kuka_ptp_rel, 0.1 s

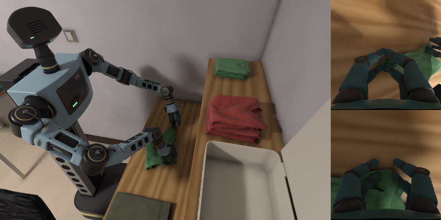R joints 62 15 -94 71 -140 62 -17, 566 -41 28, 44 -1 -90, -2 -100 0, 28, tips 19 -22 131, 19 22 131, -19 22 131, -19 -23 131. L joints 25 35 -31 78 67 -61 95, 559 205 50, 32 -49 -81, -17 -87 46, 0, tips 19 3 131, 19 -6 133, -19 -12 130, -19 2 131. Torso joints 757. Base. Camera 661 -608 921, -15 72 -67, 99 16 -5

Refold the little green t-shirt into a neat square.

R: PTP_REL {A1 -0.08, A2 0.08, A3 -0.04, A4 0.04, A5 -0.05, A6 -0.08, A7 0.03}
R: GRIP(27.6)
L: PTP_REL {A1 0.06, A2 -0.05, A3 -0.02, A4 -0.12, A5 0.01, A6 -0.01, A7 -0.05}
